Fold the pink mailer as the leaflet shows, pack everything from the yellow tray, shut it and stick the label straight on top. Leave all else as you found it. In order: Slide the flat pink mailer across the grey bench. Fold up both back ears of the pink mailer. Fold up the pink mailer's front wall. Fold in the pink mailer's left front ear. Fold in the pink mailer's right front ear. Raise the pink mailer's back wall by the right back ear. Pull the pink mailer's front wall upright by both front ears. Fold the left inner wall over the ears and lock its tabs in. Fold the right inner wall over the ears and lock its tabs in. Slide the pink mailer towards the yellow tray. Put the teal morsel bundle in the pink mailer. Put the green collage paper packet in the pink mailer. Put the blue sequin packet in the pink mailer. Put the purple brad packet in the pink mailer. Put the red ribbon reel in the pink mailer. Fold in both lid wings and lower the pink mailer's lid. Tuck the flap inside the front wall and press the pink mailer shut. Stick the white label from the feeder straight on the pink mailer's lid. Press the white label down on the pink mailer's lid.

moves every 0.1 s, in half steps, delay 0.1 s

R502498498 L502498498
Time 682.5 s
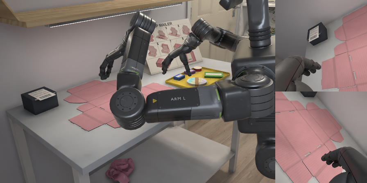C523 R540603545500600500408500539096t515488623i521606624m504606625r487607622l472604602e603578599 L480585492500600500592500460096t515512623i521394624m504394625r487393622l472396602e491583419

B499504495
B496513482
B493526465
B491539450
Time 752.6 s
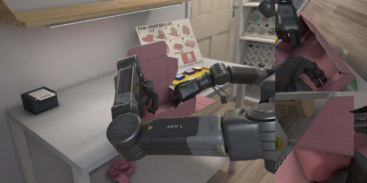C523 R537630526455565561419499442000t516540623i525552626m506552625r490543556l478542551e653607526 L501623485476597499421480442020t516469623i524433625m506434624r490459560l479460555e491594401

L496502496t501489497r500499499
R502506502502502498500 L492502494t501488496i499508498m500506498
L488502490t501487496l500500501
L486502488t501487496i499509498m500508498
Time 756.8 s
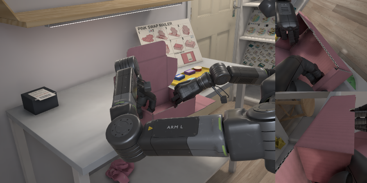C523 R538630526456565562418500442000t515540623i524551626m506552625r490543556l478542551e653607526 L499623483479598502420484442004t515459622i523440624m505441623r490458557l478459552e490595398

L496494496517500475500
L496496496517500475500
L496496496517500475500
L496496496519500475500t503473486i497517494m499517492
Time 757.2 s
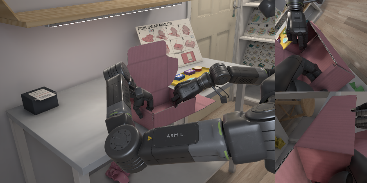C523 R538630526456565562418500442000t515540623i524551626m506552625r490543556l478542551e653607526 L499623483496599514419505441003t516458621i523439625m506440624r490457556l478458551e490600393

L496494496519500473500
L496496496519500473500
L496496496517500475500t504475487i498518492m500519490
L498496496513500482500
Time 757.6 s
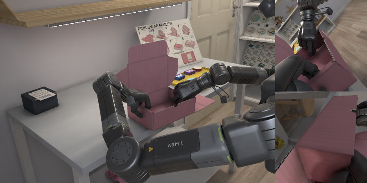C523 R538630526456565562418500442000t515540623i524551626m506552625r490543556l478542551e653607526 L498622483513595527422526443002t515456620i523439626m507439626r490457556l478458551e492606389

hold
hold
L506502502487500518500m494520489
L508508504473500537500t501482492i497514494m494515492
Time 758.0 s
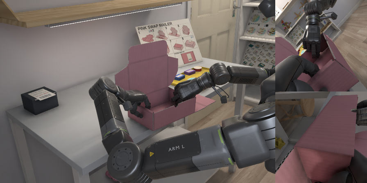C523 R538630526456565562418500442000t515540623i524551626m506552625r490543556l478542551e653607526 L498623483513596527422526443002t516457621i524439625m511439625r490457556l478458551e492606389

L510510506469500543500t501487495i498511496m495513493
L510516506473500537500t501489496i499509497m497510495e495462532
Rt505534482i493477488m499488494 L506522504483500525500t502490496i499507497
L502532500t502490497i499506498m499507497
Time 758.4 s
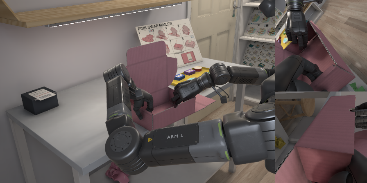C523 R538630526456565562418500443000t515540623i524551626m507552625r490543556l478542551e653607526 L499624484488599510419496441004t515461622i523441624m506442624r490457556l478458551e490598395

L500538498t502490497i499503499m499505498
L500540496t501490497i500502500m500503499
L498538496i500503499
L498536494t501489496m500501500
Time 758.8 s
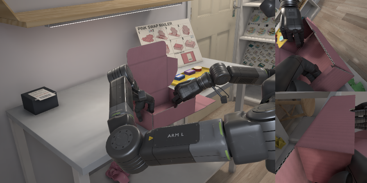C523 R538630526457565562418500443000t515539624i523551626m508552625r490543556l478542551e653607526 L499626484487599511419495441006t516463623i523442624m506443623r490457554l478458550e491599395

L498534494t501489496
hold
Lt500490497
Rt506535481i494478488m497488493 Li499501500
hold
L498530494t502481493i499506498m500505498r500500503l500500501
L498526494t503471486i498511495m500510495
L498524494t503470485i498512495
L498524494t503469485i498512495m499511495
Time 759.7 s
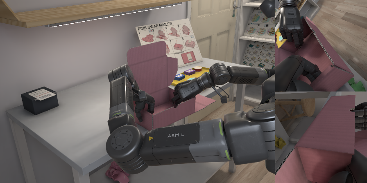C523 R538630526457566562418500443000t515539624i524550625m507551625r490543556l478542551e652607526 L499626484486598510419495441004t516462623i522443624m507444623r490457554l478458551e491599395

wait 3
Rt505527487i495484492m499491495
R500502500t501510497i498494498m499497499
R500500500t500499500i499501500m500501500
Rt499499500i499502500
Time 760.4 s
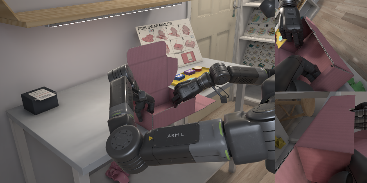C523 R538630527457565562418500443000t515538624i524551626m506552625r490543556l478542551e653607526 L499626484486598510419495441004t516462623i522443624m506444623r490457554l478458551e491599395

R498498500t500499500i500502500m500502500
R498490498498502498500t500501500i500500499m500500499
R500462494484512493500t500498500i500503500m500503500
R502432490470524487500t500492499i500511500m500509500r500498504l500500502
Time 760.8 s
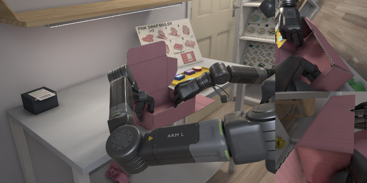C523 R538629527459567561417500444002t515536624i524553625m507554625r490543556l478542551e651606527 L499626484486599510419495441004t516462623i522443624m506444623r490457554l478458551e491599395

R506414488461532481500t500484499i500515500m500515500r500499504l501498505
R510414488457534479500t500482500i500519500m500518501r500497504l500499503
R520428491455534483500t500483501i500518500m500518501r500499505l501498505
R532446497456536491500t500492501r500499505l500499504
